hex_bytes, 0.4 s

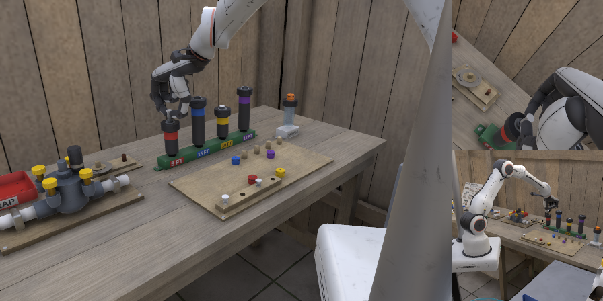R -158 289 875, -8 99 8, -78 -11 62, 0, tips 24 50 155, 26 79 157, 9 63 94, -14 59 84, -30 58 76. Base. Camera 1218, 0 41 91, 100 -1 0

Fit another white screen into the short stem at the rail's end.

7FE7EA874800800800FFC800800800800800800800800800800800800800800800800800800
